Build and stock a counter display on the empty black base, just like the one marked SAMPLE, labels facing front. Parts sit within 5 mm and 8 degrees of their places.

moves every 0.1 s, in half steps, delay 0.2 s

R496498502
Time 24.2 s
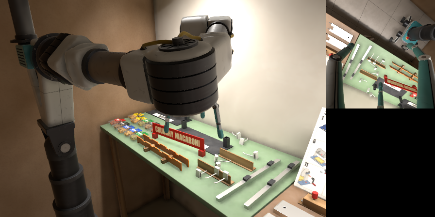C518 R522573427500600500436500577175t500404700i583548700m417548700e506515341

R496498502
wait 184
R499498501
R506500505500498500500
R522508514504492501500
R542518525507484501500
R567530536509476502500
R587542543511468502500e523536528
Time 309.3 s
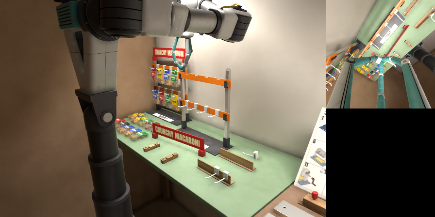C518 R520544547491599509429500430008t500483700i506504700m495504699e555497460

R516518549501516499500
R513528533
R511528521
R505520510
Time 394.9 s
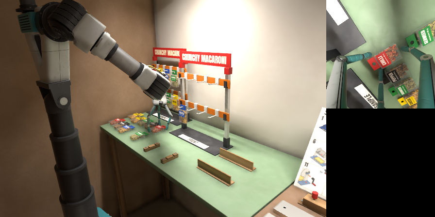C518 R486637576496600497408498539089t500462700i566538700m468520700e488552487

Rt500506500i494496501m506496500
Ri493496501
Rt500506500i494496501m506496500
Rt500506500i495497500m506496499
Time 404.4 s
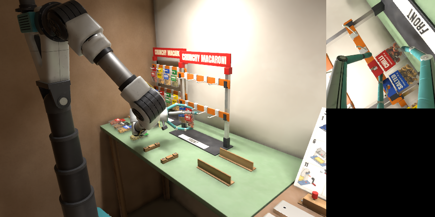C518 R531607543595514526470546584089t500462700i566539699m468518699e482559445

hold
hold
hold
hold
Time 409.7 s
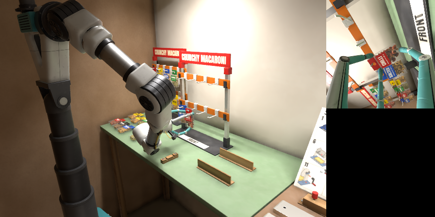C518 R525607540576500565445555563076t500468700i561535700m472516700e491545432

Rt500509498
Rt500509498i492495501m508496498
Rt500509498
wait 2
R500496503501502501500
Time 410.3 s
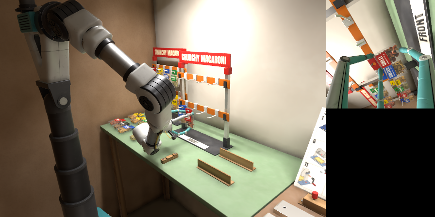C518 R525607540576500565445555563075t500470700i560535700m473516700e491545432

R505494507503506503500
R512494511504508504500
R515494513504510504500
R515496513504510504500
R512498511504508504500
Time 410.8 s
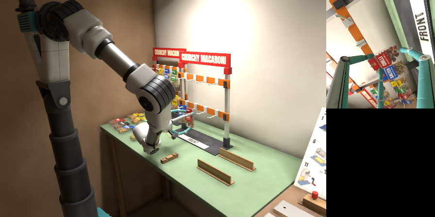C518 R526607541577500564446554565075t500471700i560536700m473516700e491546433

R507500507503506503500
hold
hold
hold
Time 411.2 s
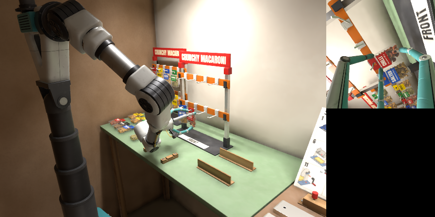C518 R529607542580500560448551569075t500471700i560536700m473516700e490548435

Rt500494500i504502500m495503500
Ri505503500m494504500
Rt500493500i506503499m494504500
Rt500493500
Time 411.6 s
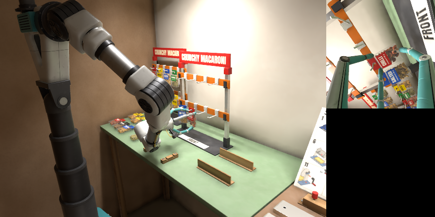C518 R529607543580501560448551569079t500468699i562536700m471517700e490548435

Rt500497500i501500500m499500500
Rm501499500
Rt500501500
Rt500501500
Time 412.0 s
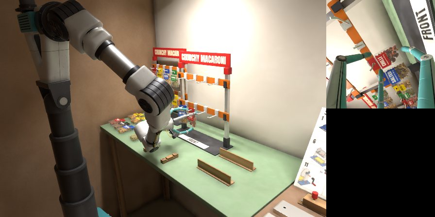C518 R529608543580501560448551569091t500461699i566539699m466520700e490548435

hold
hold
R481496488
R463496475
R448496465
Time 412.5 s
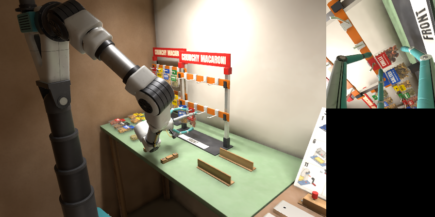C518 R529607543580501560448551569089t500462699i566538700m467519700e490548435

R444494461
R444494469500496500500
R450496484500492500500
R451498507501482499500
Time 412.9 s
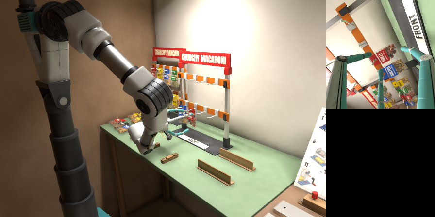C518 R522607537580501560448551569089t500462699i566538700m467519700e488548432

R452500530501474499500e512490505
R457500542501470499500e516488512
R466502547500472500500
R484500548500478500500
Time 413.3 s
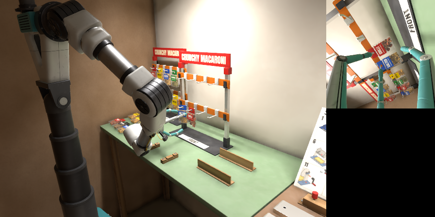C518 R514607539574500567442550564089t500462699i566538700m467519700e488548430

R500498548500484500500
R515498546
R522498541
R519498527
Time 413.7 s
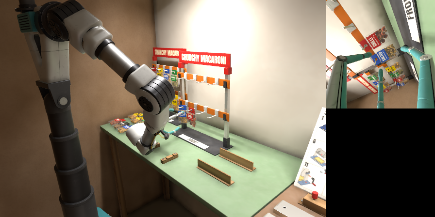C518 R511607547566500575435550557089t500462699i566538700m467519700e490547433

hold
hold
hold
hold
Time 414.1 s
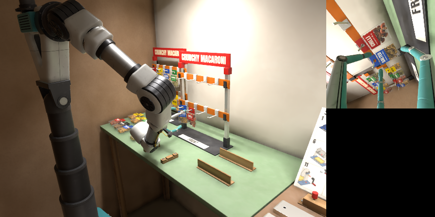C518 R514608552565500576434550556089t500462699i566538700m467519700e491547436

R502498507
R506498514
R511496518
R512498519500502500500
R512498519
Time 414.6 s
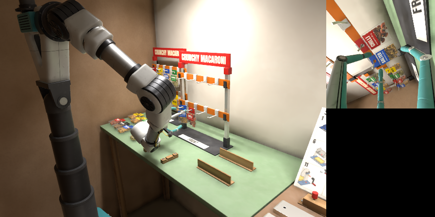C518 R515608552565500576434550556089t500462699i566538700m467519700e491547436

R511498518499502499500
R509496514
hold
hold
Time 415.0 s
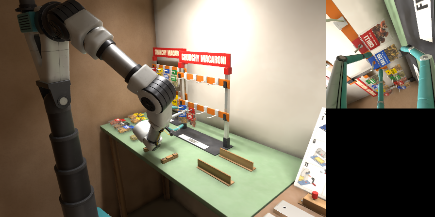C518 R517608555565500576435550556089t500462699i566538700m467519700e491548438

hold
hold
Rt500506500i494496501m506496500
hold
Rt500506500i495497500m506496500
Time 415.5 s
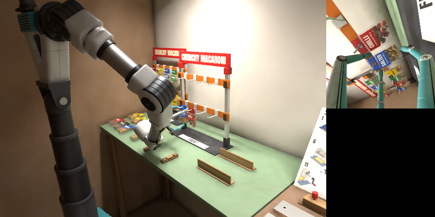C518 R518608556566500575435551556088t500462700i566538700m468519700e491548439

Rt500506500i496498500m506496500
Rt500506500i496498500m507497499
Rt500506500i494497501m509497499
Rt500507499i493495500m510498498
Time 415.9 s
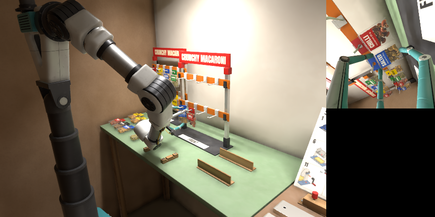C518 R518607556566500575435551556075t500469700i561535700m473514700e491548439

Rt500508499i492494501
Rt500509498m510500498
hold
hold
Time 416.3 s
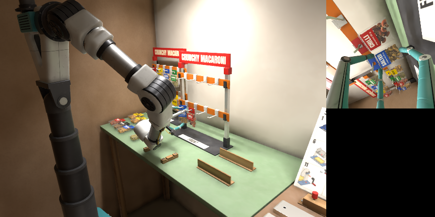C518 R518607556566500575435551556072t500471700i561535700m475514700e491548439

hold
R496498502500504500500
R496498502500510500500
R493498505500516500500
R493498505500520500500
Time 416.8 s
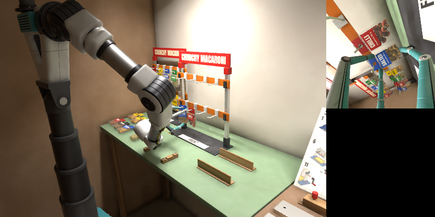C518 R518607556566500575436551557072t500473700i562535700m476515700e491548439

R492498506501522501500
R493498505501522501500e483526522
R493498505501524501500
R493498505499524501500
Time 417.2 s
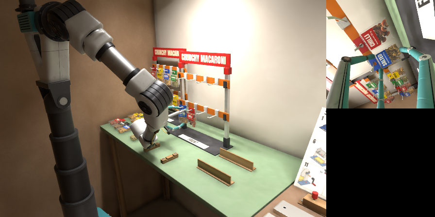C518 R518607557574500568442551564072t500474699i562535700m476515700e489552441

R493498505499524501500
R493498505500524500500
R495498506500522500500
R495498506500524500500
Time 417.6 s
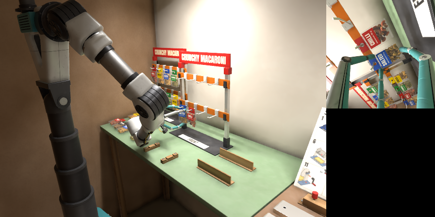C518 R518607557582501558450550570071t500474699i562535700m476515700e485556445

R495498506500522500500
R495500506500522500500
R496500504501520501500
R495502503500518500500
